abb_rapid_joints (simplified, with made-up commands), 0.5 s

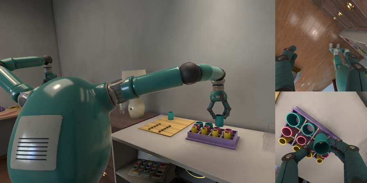R joints 122 126 -113 72 104 -84 48, 279 -735 125, 0 -2 -100, 17 -99 2, 35, tips 0 -26 145, 12 25 146, -12 26 146. L joints 31 125 12 107 -52 97 -60, 376 379 300, 0 0 -100, 0 -100 0, 126, tips 0 75 145, 12 -74 147, -12 -74 147. Torso joints 409. Base. Camera -668 -456 404, 98 18 -12, 17 -98 -7
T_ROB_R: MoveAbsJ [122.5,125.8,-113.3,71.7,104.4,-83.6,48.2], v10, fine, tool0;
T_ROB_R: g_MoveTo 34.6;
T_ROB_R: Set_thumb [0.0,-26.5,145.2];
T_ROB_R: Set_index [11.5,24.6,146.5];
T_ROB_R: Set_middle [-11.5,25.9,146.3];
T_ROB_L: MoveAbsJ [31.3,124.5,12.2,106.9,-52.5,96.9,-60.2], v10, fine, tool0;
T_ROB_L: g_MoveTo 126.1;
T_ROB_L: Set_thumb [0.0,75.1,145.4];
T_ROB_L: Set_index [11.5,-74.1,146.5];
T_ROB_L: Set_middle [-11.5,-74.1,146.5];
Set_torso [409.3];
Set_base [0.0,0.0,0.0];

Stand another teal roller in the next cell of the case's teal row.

T_ROB_R: MoveAbsJ [121.8,125.1,-114.3,72.4,104.0,-82.1,49.3], v10, fine, tool0;
T_ROB_R: g_MoveTo 20.0;
T_ROB_R: Set_thumb [0.0,-10.1,140.3];
T_ROB_R: Set_index [11.5,11.8,142.8];
T_ROB_R: Set_middle [-11.5,14.7,143.6];
Set_base [-0.1,0.0,0.0];
